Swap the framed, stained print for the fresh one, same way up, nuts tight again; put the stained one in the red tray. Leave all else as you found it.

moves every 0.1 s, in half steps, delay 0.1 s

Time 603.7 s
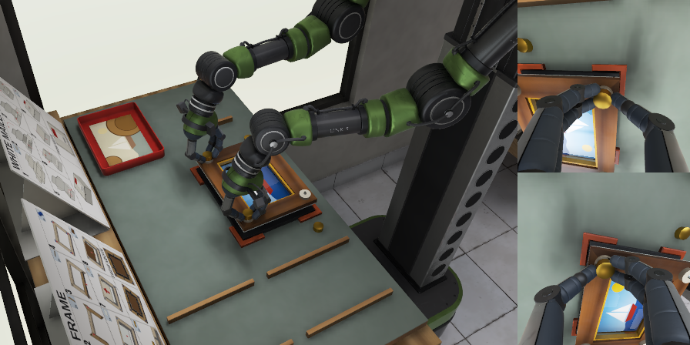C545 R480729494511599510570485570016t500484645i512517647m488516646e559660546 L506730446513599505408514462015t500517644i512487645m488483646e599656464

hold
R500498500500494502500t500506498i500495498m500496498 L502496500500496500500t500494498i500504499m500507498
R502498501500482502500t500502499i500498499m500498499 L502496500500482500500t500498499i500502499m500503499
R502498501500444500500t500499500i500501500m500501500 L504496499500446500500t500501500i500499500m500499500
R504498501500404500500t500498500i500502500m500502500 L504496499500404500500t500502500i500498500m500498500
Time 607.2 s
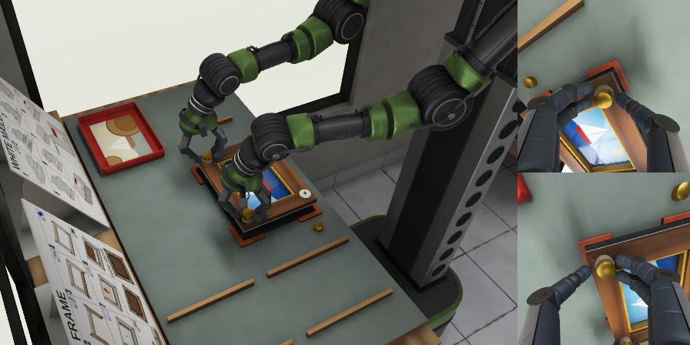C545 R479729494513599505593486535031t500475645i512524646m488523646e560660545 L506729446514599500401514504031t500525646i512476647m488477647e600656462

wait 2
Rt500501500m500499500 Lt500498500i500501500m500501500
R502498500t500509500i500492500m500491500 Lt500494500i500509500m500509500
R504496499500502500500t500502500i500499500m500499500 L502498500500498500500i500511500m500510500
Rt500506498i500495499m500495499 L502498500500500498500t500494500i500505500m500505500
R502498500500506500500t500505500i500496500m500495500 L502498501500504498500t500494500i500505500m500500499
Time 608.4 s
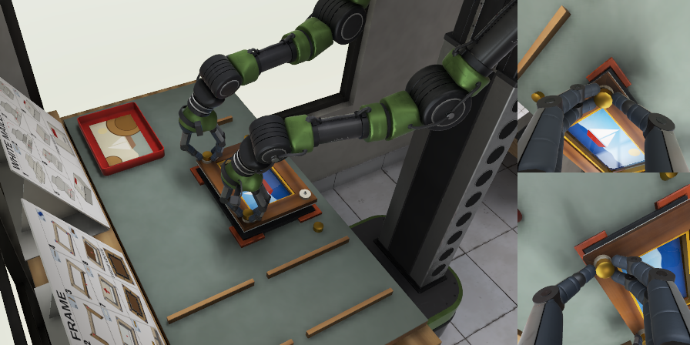C545 R480729494515599500599485505019t500482645i512519646m488517647e560659544 L506729446514599495407515533016t500518645i512487645m488484646e599655461

R501496506500654502500t500510496i500494498m500493497 L505496503502656501500t500487495i500506498m500510497
R503496503502660501500t500510496i500494498m500492497 L505496503502662501500t500486495
R503496503502662501500t500511495i500492497m500491496 L507496502502664501500
R505494503502664501500t500511496 L509496502502664501500
R504494501502664501500t500512496m500490497 L508496500504664499500
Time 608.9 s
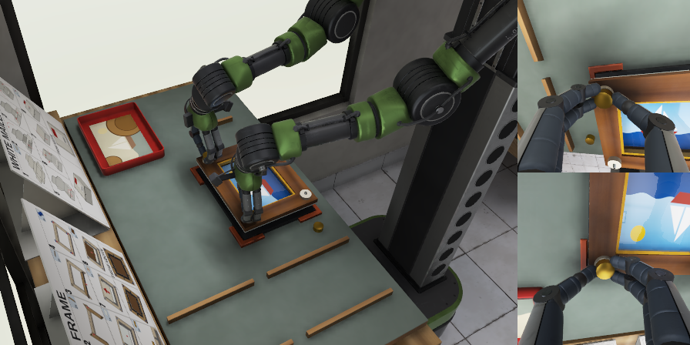C545 R480730495508599487553484416015t500484644i512517646m488515646e554655539 L506729447502599484484516597015t500518645i512488645m488484646e591649458

R504494501504664499500m500491497 L510496498503664497500
R506494499504664499500 L509496496501664498500
R506494499501662498500 L509496496501664498500
R506494499501662498500 L511496493500664498500
R505494497500662498500 L509494494499664496500
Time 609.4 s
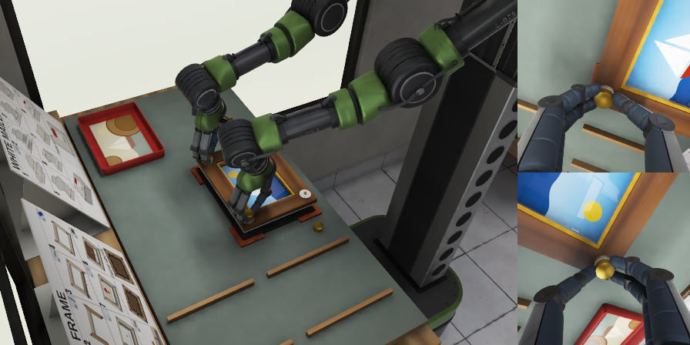C545 R480730495492599488448485416015t500483645i512516645m488515646e545648534 L506730447487599492581515557015t500518645i512488645m488485646e579638457

R505494495500664498500 L508496492497664497500
R503494495500664498500 L506496490498664499500
R502494493500664498500 L504496491498664499500
R501494494498664499500 L502496491498664499500
R499496494498666499500 L500494492496664499500
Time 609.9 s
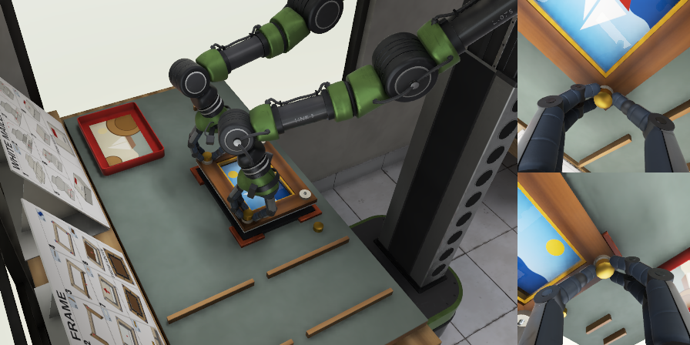C545 R481730494486599504403485520015t500483645i512516645m488515646e544649538 L507730447488599510581515443015t500518645i512487646m488484646e579640462

R499494494496666501500 L498494492496664501500
R497496495496666501500 L498494492496664501500
R497494495497666503500 L499496494497664503500i500509497m500510496
R495494495497666503500 L499496496497664503500
R493494496497666503500i500491497m500494498 L500496498497664503500
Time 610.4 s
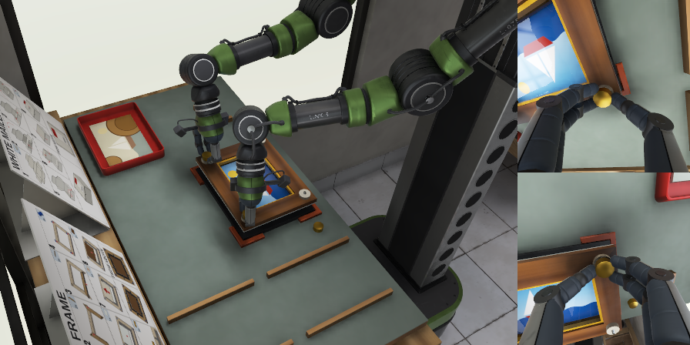C545 R481729494496599516465484592015t500483645i512517646m488513645e550655543 L506730446501599516495516401015t500517645i512485646m488485646e589648464

R489496497495660505500i500489497m500497499 L500496498497660503500
R491496498495620505500 L498496499497620503500
R494496499495572505500 L496496501497572505500t500488495i500504498m500514495
hold
hold
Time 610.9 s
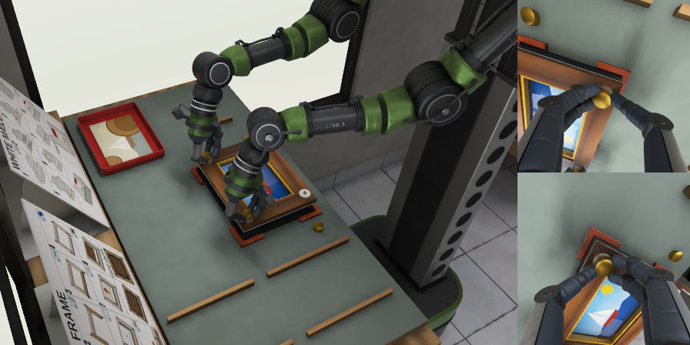C545 R481729493508599513546485588014t500484645i512518647m488512645e557659546 L506729446511599509423514438015t500516645i512486646m488483647e597655464

Lt500489496i500508497
hold
R502498501500500500500
hold
Rt500512495i500488495
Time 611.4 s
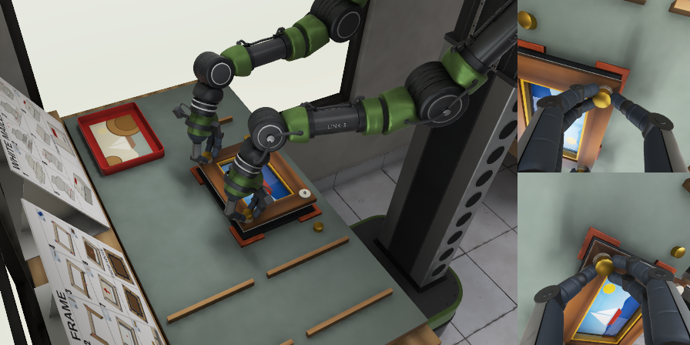C545 R481729493509599512548485586014t500484645i512518647m488512645e558659546 L506729446511599509421514440015t500516645i512486646m488483647e598655464

Rm500499500
R502498501500500500500
hold
hold
hold
hold
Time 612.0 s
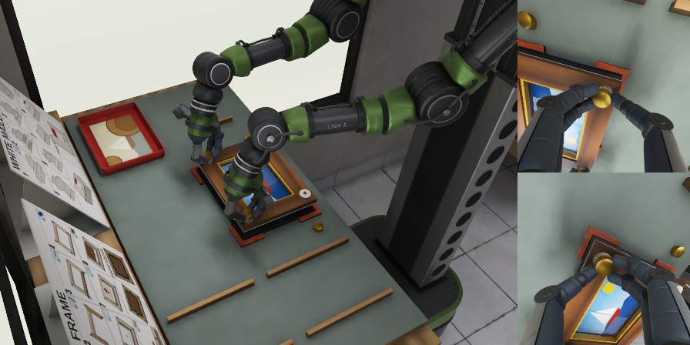C545 R481730493510599512548485586014t500484644i512519646m488511645e558659546 L506729446511599508421514440015t500516645i512486646m488483647e598655464

R496496501499500504500t500506498i500493498 Lt500495498i500504499m500507498
R492494502499502506500t500499500i500499500m500499500 L502496500t500499500i500500501m500501500
Rt500498500i500501500m500502500 Lt500502500i500498500m500499500
R495490503t500497500i500502500m500503500 L504492499t500503500i500497500m500497500
R497480503500498502500t500497500i500504500m500504500 L504482499500498498500t500504499i500496499m500497499
R499468502500492502500t500492500i500508500m500511500 L504470499500490498500t500508500i500491500m500493499
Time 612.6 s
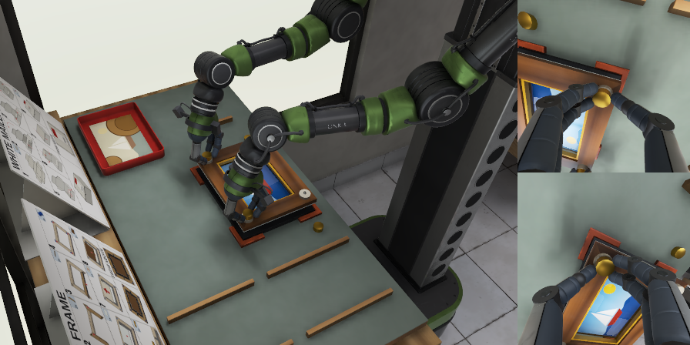C545 R480729493507599512549486586018t500482645i512521647m488514646e558659547 L506729446511599508421514440019t500518645i512484647m488480647e598655464

R500462502499470502500t500492500i500506500m500514500 L505462497500466500500t500508500i500491500m500492499
R503462503499442502500m500511501 L509462494500438502500t500506501m500495500
R503470505499408504500t500496501i500501500m500505501 L514472488499406502500i500496500
R501480506498382507500 L515482484499380502500t500502500
R501490506497366511500 L514490482497364505500t500501500
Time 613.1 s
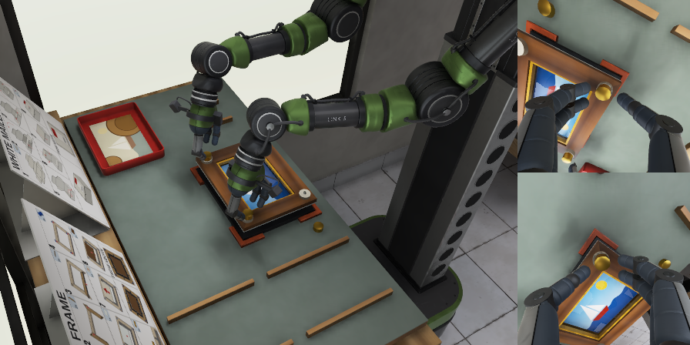C545 R480722494501599513517487598037t500473645i512527647m488527646e557659547 L507723445507599512448514416037t500527645i512474646m488473646e598655465

R499496506496360515500 L514496480498356509500
R499496506495358520500 L513496478498354511500
R502496508497358523500 L517496477501354512500
R504494507500358527500 L518496479504354516500
R504494507507358529500 L518496479506354515500
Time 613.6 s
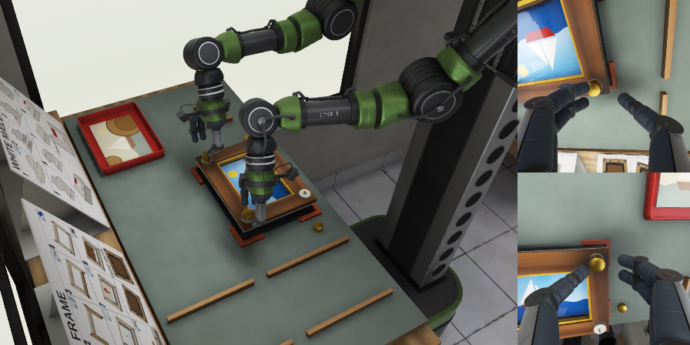C545 R479722496482598504439485577038t500472646i512527647m488527647e555658547 L509722441490599511531514406038t500528645i512473646m488473646e594653464

R504492507513358528500 L518496479510354516500
R502492508519358526500 L518494479514354515500
R501494506524358523500 L518494479518356514500
R501496506528360520500 L518496479519356512500
R502498508533360517500 L516496480522356507500
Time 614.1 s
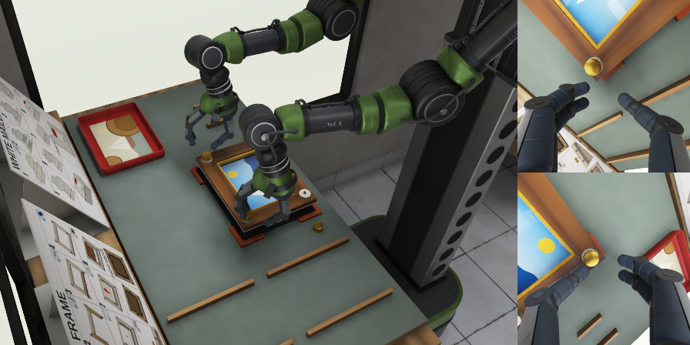C545 R478721497467593485408465483038t500472646i512527647m488527647e555658546 L511721437472596498595528486038t500528645i512473646m488473646e595652459

R502498508534360514500 L516498480526356504500
R500500508538360511500 L516498480529356501500
R498500509539360507500 L516498482530356497500
R498500509540360503500 L514498482529356493500
R498500509539360499500 L514498482529356491500
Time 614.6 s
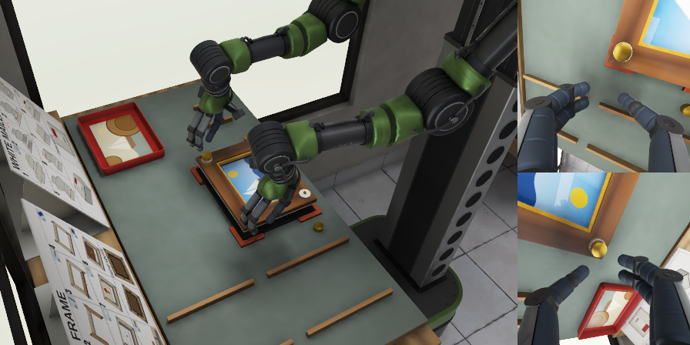C545 R477721498475595478459470414038t500472646i512527647m488527647e556658543 L513721433476596488569526568038t500528645i512473646m488473646e597653455

R498498507536360497500 L514498482526356489500
R498498509534358496500 L514498482524356490500
R498496509530358495500 L514496482520354489500
R498498511525356494500 L513496485518354489500
R498498511521356495500 L513496485515354492500
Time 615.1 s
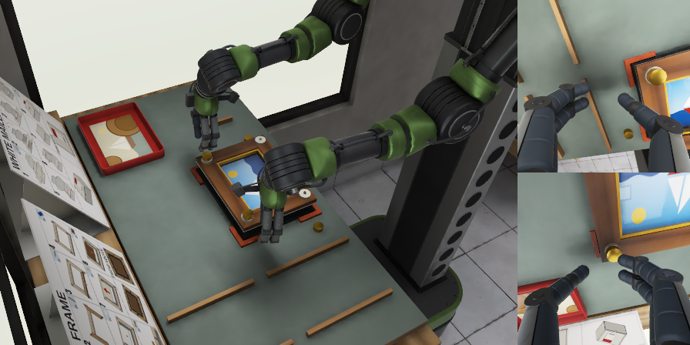C545 R477721499495599487550491414038t500472646i512527647m488527647e559658542 L516721429494599490480509597038t500528645i512473646m488473646e602655452

R496496509516356496500 L513496485511354495500
R498496509510358500500 L513498485508356498500
R496496509507364502500 L513496485504362501500
R496498509503384503500 L509496487503382503500
R496496507501412504500 L506496490501410504500
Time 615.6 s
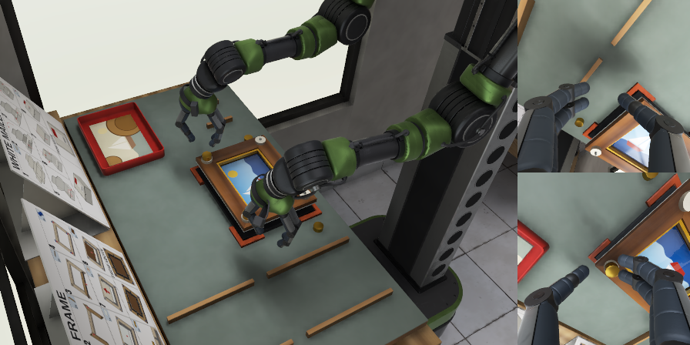C545 R477721501506600500600494502038t500472646i512527647m488527647e564662549 L519721425506600498404506528038t500528645i512473646m488473646e613661456

R497496505499444504500 L503498495501444504500
hold
hold
hold
hold
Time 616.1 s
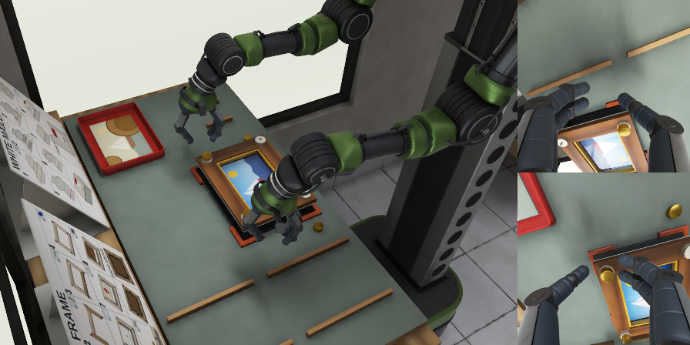C545 R476721501504600501594496533038t500472646i512527647m488527647e565663551 L519721424504600501400504496038t500528645i512473646m488473646e615662458

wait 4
R500500502
hold
hold
R502498501
hold
hold
B496499500
B486497500
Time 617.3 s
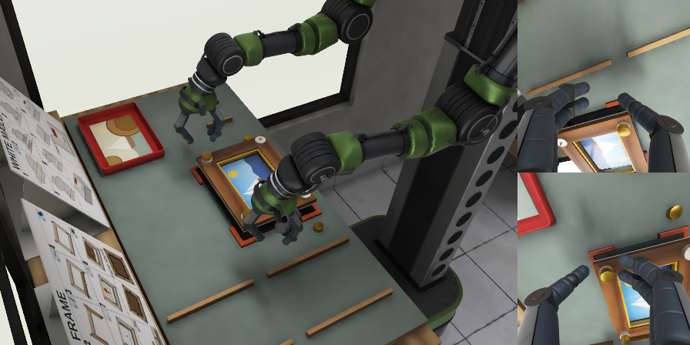C545 R476721502504600501594496533038t500472646i512527647m488527647e565663551 L519721424504600500400504496038t500528645i512473646m488473646e615662458

B471494499
R508494508500500500500 L510492506498500500500 B457492499
B448490499
R511492510 B445489499
B447489499
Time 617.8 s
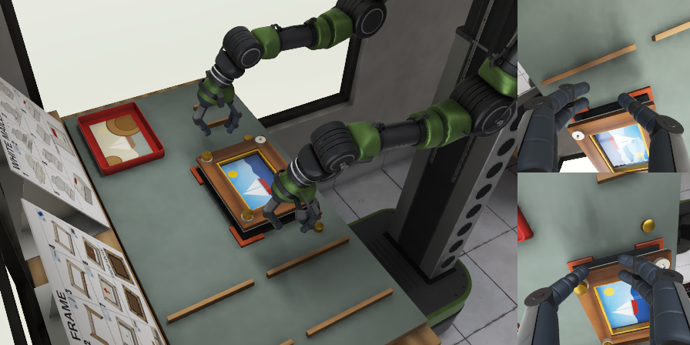C545 R489721513504600502594496533038t500472646i512527647m488527647e580663563 L532721435504600500400504496038t500528645i512473646m488473646e629663470

B454491499
B465493499
B480496500
hold
hold
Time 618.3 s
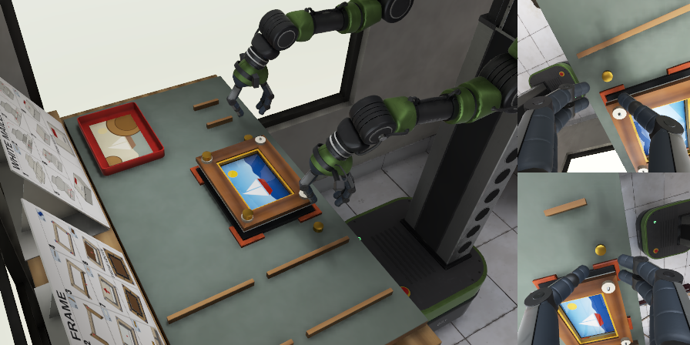C545 R508720530504600501594496533038t500472646i512527647m488527647e596663577 L550720451504600500400504497038t500528645i512473646m488473646e645662484

hold
hold
L508494506
hold
hold
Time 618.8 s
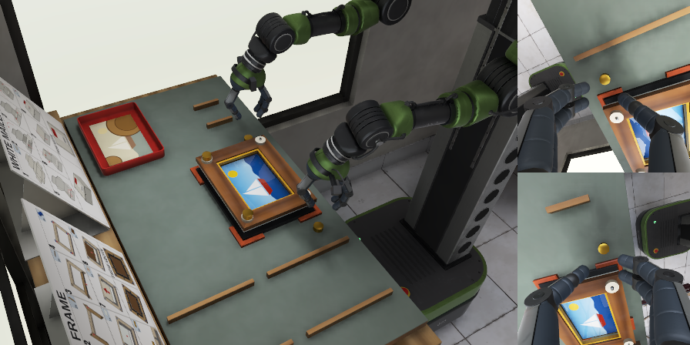C545 R506721528504600502594496533038t500472646i512527647m488527647e596663577 L549721450505600500400505497038t500528645i512473646m488473646e645662484

hold
hold
hold
hold
hold
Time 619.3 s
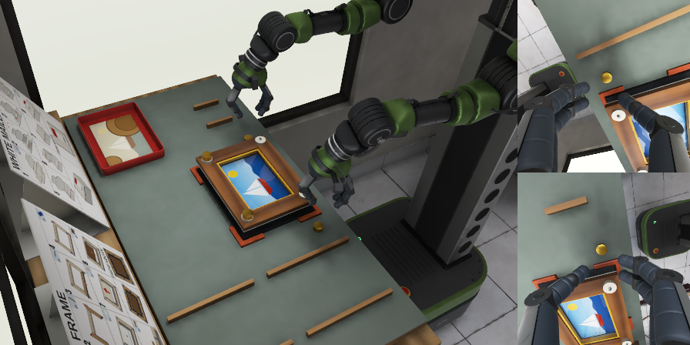C545 R506721528504600502594495533038t500472646i512527647m488527647e596663577 L549721450505600500400505497038t500528645i512473646m488473646e645662484

hold
R502516501 L502516501
R500538502 L500538502
R498572500500502500500 L496572501
R499596502 L496596501500502500500
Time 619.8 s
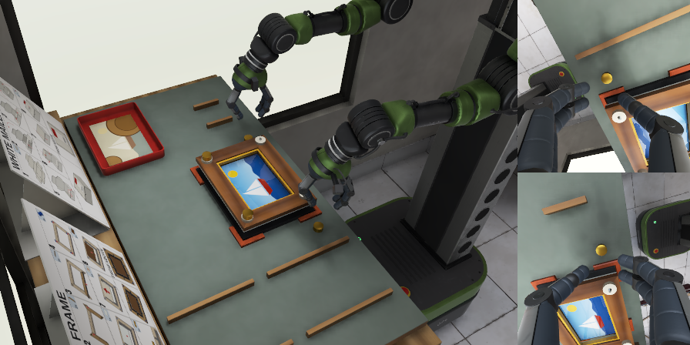C545 R507723529504600501594496533038t500472646i512527647m488527647e596663577 L549723451504600500400504497038t500528645i512473646m488473646e645662484

R500598502 L499598502
R500586502 L501586504
R502560501 L503560503
R502540501 L502540501
R502520501
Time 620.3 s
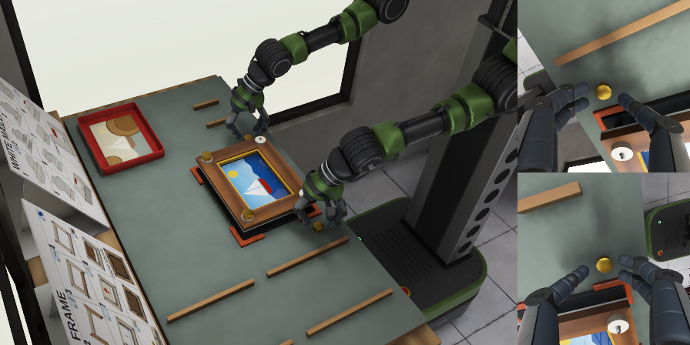C545 R506741529505600502595495532038t500472646i512527647m488527647e593662576 L549740451505600500400505498038t500528645i512473646m488473646e641660483

hold
L502502501
R502500501
hold
hold
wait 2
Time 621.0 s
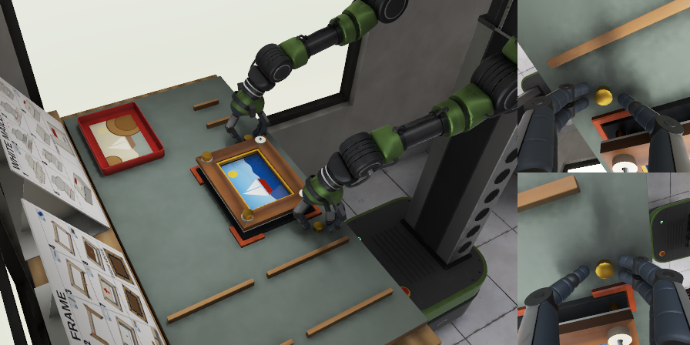C545 R506743529504600501595496532038t500472646i512527647m488527647e592661575 L549743451505600500400505498038t500528645i512473646m488473646e640660482

hold
Rt500500499 L500498500
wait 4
Rt500507501i500491500m500492500 Lt500492500i500508500m500508500
Rt500511501i500488500m500488500 Lt500489500i500512500m500512500
Rt500511501i500488500m500488500 Lt500489500i500512500m500512500
